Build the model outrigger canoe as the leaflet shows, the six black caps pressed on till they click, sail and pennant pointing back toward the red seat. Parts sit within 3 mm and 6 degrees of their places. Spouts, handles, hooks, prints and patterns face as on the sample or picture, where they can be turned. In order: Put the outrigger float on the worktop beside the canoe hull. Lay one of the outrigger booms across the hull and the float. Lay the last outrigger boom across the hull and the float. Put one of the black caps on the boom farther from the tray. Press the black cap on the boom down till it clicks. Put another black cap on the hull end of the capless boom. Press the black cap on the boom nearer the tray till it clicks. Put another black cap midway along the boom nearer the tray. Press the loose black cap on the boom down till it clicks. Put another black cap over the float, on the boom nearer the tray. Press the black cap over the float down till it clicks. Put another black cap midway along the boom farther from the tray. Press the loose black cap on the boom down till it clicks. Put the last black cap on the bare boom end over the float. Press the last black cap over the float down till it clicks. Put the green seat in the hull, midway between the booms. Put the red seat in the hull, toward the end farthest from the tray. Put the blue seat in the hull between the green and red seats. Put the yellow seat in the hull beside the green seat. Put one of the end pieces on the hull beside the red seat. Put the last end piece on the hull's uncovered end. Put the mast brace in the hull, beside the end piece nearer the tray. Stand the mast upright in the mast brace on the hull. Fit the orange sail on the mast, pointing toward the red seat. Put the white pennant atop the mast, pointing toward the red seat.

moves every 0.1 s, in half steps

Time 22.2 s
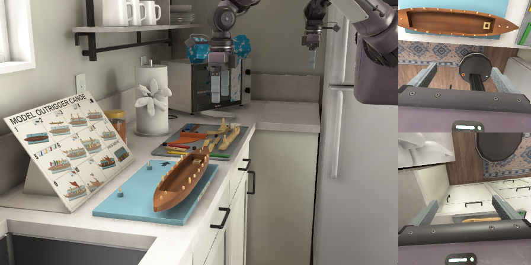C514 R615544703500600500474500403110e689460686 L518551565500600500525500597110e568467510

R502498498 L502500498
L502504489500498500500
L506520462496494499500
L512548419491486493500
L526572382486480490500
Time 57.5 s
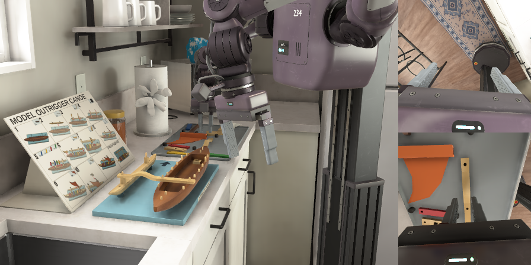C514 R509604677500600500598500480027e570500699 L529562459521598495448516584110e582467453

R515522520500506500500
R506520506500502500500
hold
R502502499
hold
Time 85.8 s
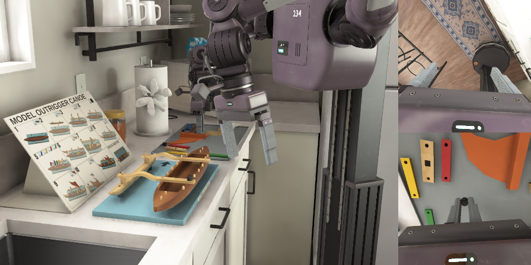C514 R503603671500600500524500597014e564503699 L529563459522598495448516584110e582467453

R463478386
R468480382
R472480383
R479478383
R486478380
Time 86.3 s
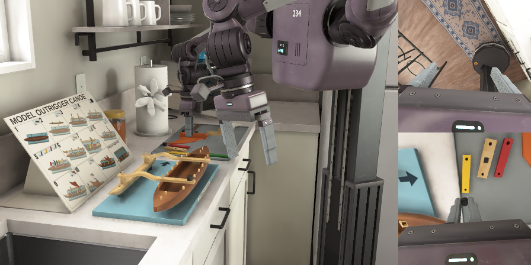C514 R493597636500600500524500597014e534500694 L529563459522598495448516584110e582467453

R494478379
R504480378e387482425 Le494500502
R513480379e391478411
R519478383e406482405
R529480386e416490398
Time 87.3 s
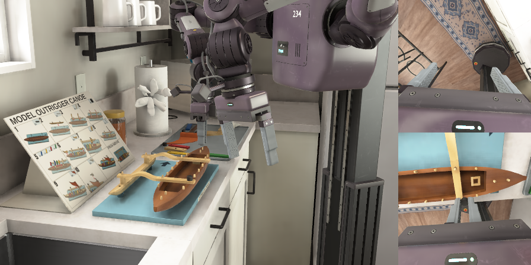C514 R505589581499600500524500597014e490493648 L529563459521598495448516584110e582467453

R522512467
R512516481
R506518494
hold
R501502504
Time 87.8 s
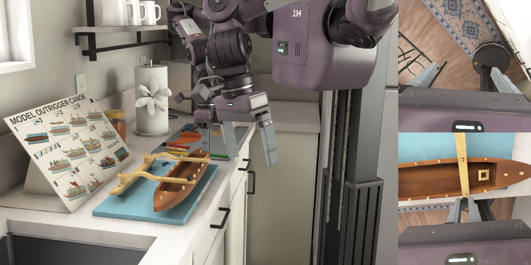C514 R508592576500600500524500597014e488495641 L529563459521598495448516584110e582467453

hold
hold
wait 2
R499498504
R500500506
hold
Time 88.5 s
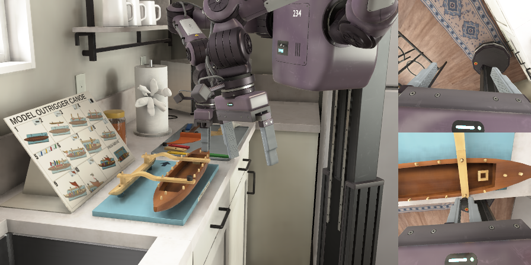C514 R508593576500600500524500597014e488495641 L529563459521598495448516584110e582467453

hold
hold
R501508502500498500500
R501518504
R503520503
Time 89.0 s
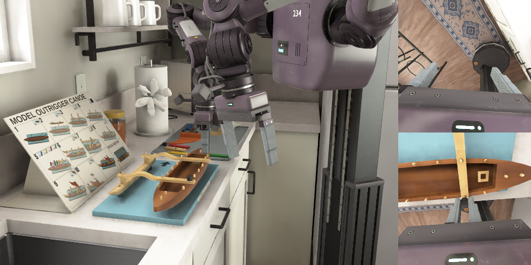C514 R508595577500600500523500597014e488496641 L529563459521598495448516584110e582467453

R503518501
R501516502
R501514504
R503508501
hold
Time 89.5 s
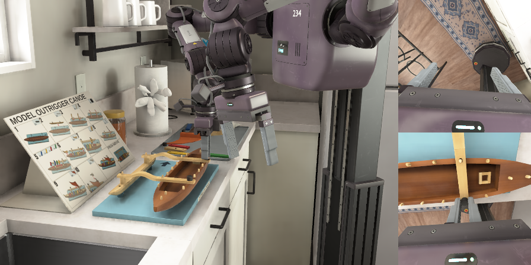C514 R508599577500600500523500597014e488499640 L529563459521598495448516584110e582467453

hold
R501502504499500498510
hold
hold
hold
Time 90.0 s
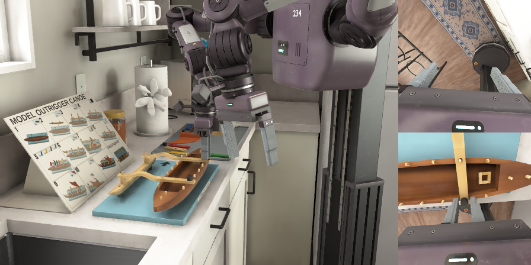C514 R508599577500600500523500597024e488499641 L529563459521598495448516584110e582467453

R503498501
R503492501
R501484502
R501482502
R501484502
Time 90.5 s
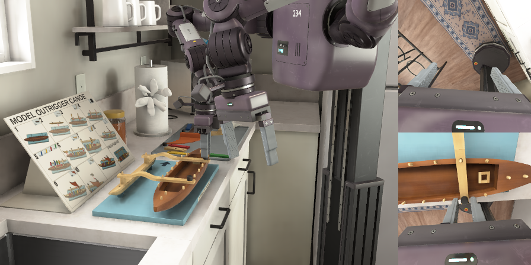C514 R508597577500600500523500597024e488498641 L529563459521598495448516584110e582467453

R501490502
hold
hold
R501500502500500500476
hold
hold
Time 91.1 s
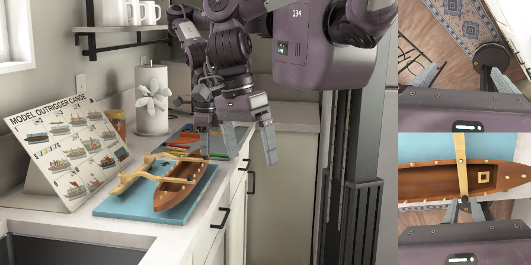C514 R508595577500600500523500597021e488497641 L529563459521598495448516584110e582467453

hold
hold
hold
hold
R503510503
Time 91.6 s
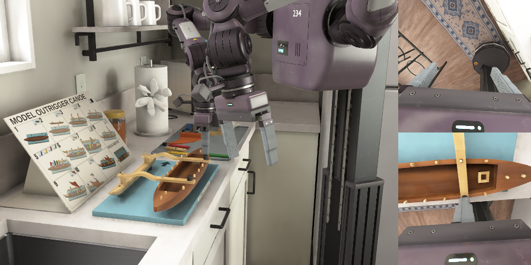C514 R508596577500600500523500597000e488497641 L529563459521598495448516584110e582467453

R503522503
R501526502
R501532504
R501534504
hold
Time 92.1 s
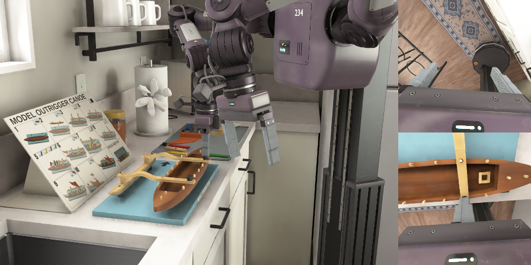C514 R508597577499600500523501597000e488498641 L530563459521598495448516584110e582467453

hold
hold
R503512503
R501492504500500500525e499490498
R497470510
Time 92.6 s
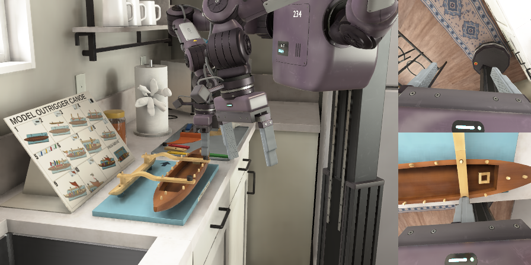C514 R507596577500600500523500597000e488497641 L528563458522597495448516584110e582468453

R493454522
R479470550
R463494578500500500500
R456508600
R454512613e560500606
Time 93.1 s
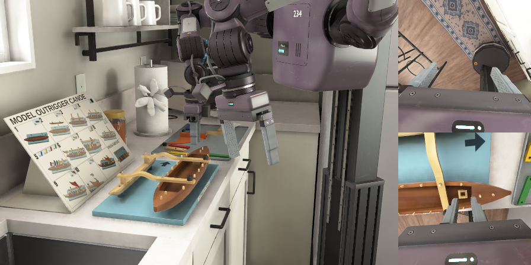C514 R498592595500600500523500597025e496494660 L529562459521598495448516584110e583467453

R461512619e572502604 Le491498503
R472512620e583510600
R480512621e590514589
R487512623
R492512623
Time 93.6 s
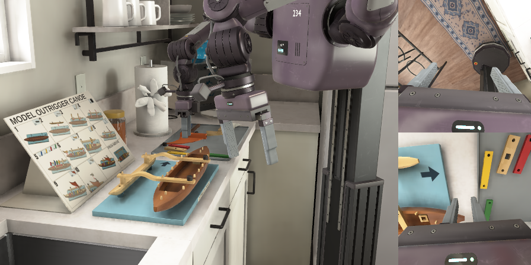C514 R491595629500600500523500597025e521497687 L529562459521598495448516584110e582467453

R496514622500502500500
R499512621
R502512622
R506512623503500501500
R510510621
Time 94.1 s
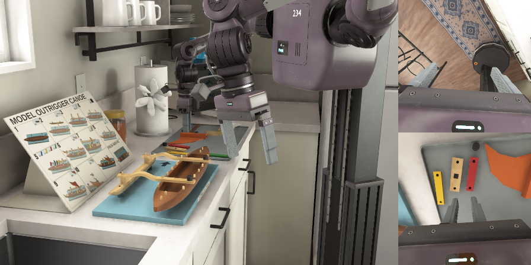C514 R491599663500600500524500597025e548502698 L529562459521598495448516584110e582467453

R515512622
R515512622e550504504
R515510617e539506501
R516510615e528498501
R518510608e517494500
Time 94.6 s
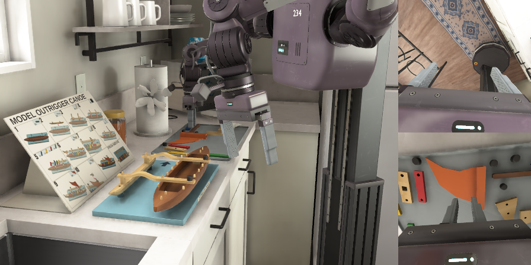C514 R495602693500600500524500597025e562502699 L529563459521598495448516584110e582467453

R517510598e506498500
R517510585
R516510571
R512514553
R509520539
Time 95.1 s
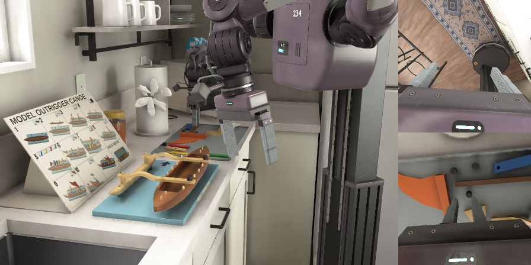C514 R499607717500600500524500597025e562501700 L529562459521598495448516584110e582467453

R507520521
R502516506
R502508499
R501502497500502500500
R504498499
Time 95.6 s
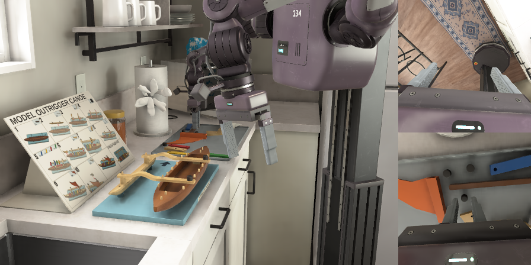C514 R499610718500600500525500597025e559501700 L529563459522598495448516584110e582467453

hold
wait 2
R503498497
R502498495
hold
R503498497
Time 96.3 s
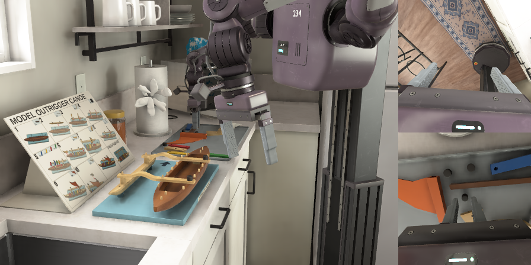C514 R499610718500600500525500597025e559501700 L529562459521598495448516584110e582467453

hold
hold
R504512499e494510500
R506526498501500502500
R504528499
R502522499
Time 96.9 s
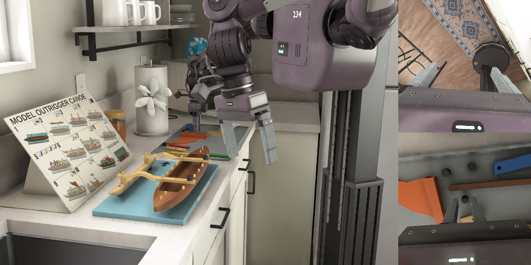C514 R500615718500600500525500597025e558502699 L529562459521598495448516584110e582467453

hold
R502500499
hold
R504498499500500500475
hold
hold
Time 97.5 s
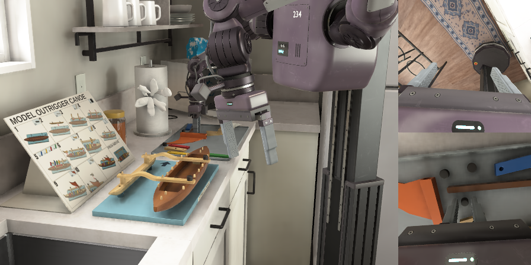C514 R499616718500600500525500597025e557502699 L529562459521598495448516584110e582467453

hold
hold
hold
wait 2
R501478497
R502458493
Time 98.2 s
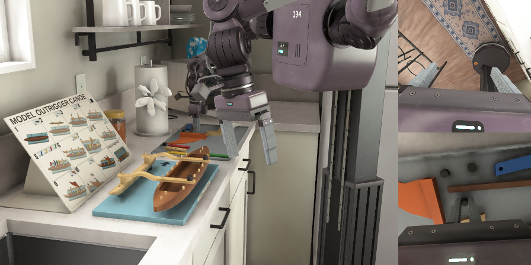C514 R499614718499600500525500597014e558502699 L529562459522598495448516584110e582467453

R502448474
R498446450
R491458419e515504499
R486474393e502508499
R484482381e487506500
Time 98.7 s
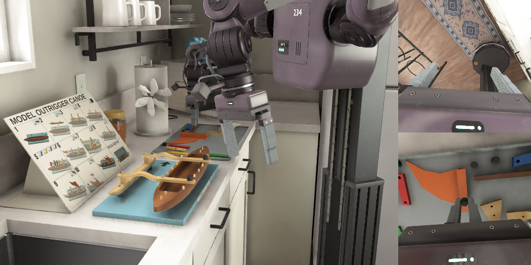C514 R497603701499600500525500597014e564502699 L529562459521598495448516584110e582467453

R485484378e475504500
R485484378e464504500
R489484377e453500499
R490482379e439498496
R490482379500498500500e425494492
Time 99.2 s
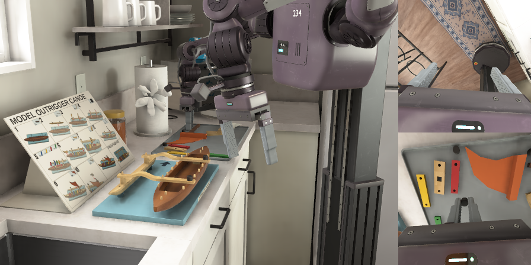C514 R493599670499600500525500597014e553502699 L529562459522598495448516584110e582467453

R490482379e412492484
R490482379
R492482378
R496484377
R496484379
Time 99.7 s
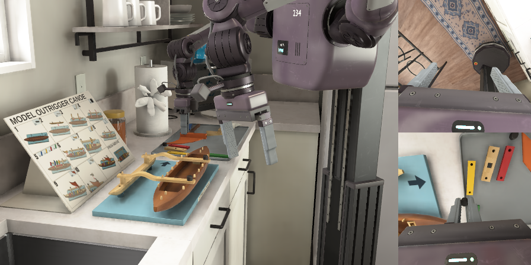C514 R490594633499600501524499597014e526498691 L529563459522598495448516584110e582467453

R496482379
R498482378497500499500
R499484380e409482407 Le496500501
R500484390
R501484400
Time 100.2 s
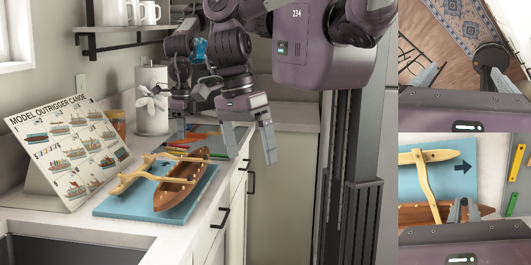C514 R488590600500600500524500597014e500494668 L529563459521598495448516584110e582467453

R506490413
R507494428
R506502445
R505512460
R503516478
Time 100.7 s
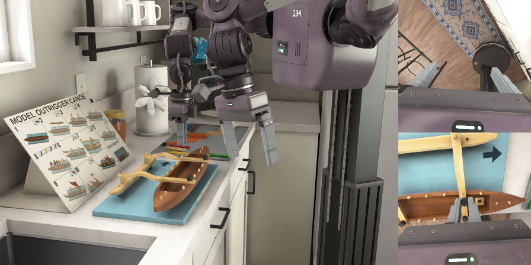C514 R490590581500600500524500597014e491495650 L529563459521598495448516584110e582467453

R500516494
R501510504
hold
hold
hold
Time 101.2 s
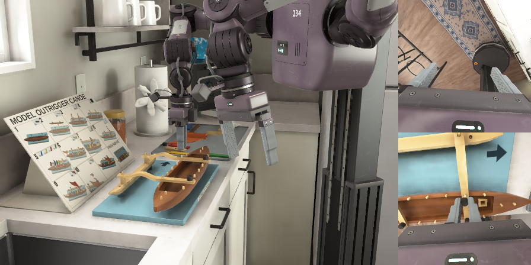C514 R489592581500600500524500597014e491496649 L529563459521598495448516584110e582467453

hold
hold
R501500502
R501500504
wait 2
R501498502
hold
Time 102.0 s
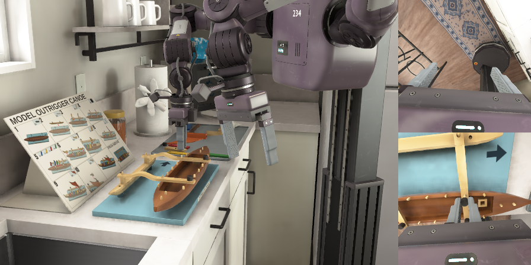C514 R489593581500600500524500597014e491496649 L529563459521598495448516584110e582467453

R501504502
R501514502e497500492
R503520503
R503518503
R503516501
